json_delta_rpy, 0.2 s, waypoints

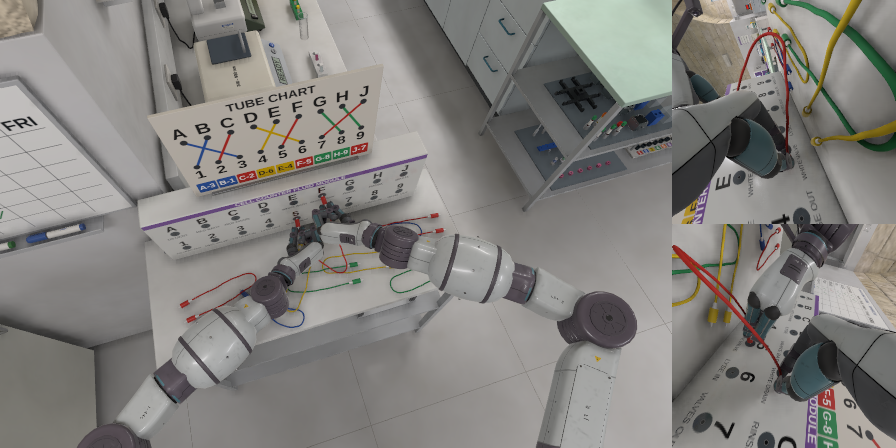R 934 -79 1037, 94 4 -34, -2 100 5, 0, tips 22 45 154, 26 66 156, 9 55 89. L 933 3 943, 94 -2 -35, 0 100 -6, 0, tips 22 -43 154, 25 -64 155, 9 -54 91. Base. Camera 428 47 2002, 42 -13 -90, -29 -96 0

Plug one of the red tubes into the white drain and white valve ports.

{"right": {"position": {"x": 10.2, "y": -1.0, "z": 0.0}, "rotation": {"roll": 0.0, "pitch": -0.1, "yaw": -0.1}, "thumb": {"thumb_x": 0.5, "thumb_y": 12.9, "thumb_z": -3.7}, "index": {"index_x": 1.8, "index_y": -13.2, "index_z": -4.6}, "middle": {"middle_x": 0.0, "middle_y": 0.0, "middle_z": -4.0}}, "left": {"position": {"x": 11.3, "y": 2.9, "z": 0.0}, "rotation": {"roll": 0.0, "pitch": -0.1, "yaw": 0.2}, "thumb": {"thumb_x": 0.8, "thumb_y": -16.4, "thumb_z": -3.9}, "index": {"index_x": 1.7, "index_y": 11.8, "index_z": -3.6}, "middle": {"middle_x": 0.0, "middle_y": 0.0, "middle_z": -4.0}}, "base": {"forward": -0.1, "left": 0.0, "turn_left": 0.0}}
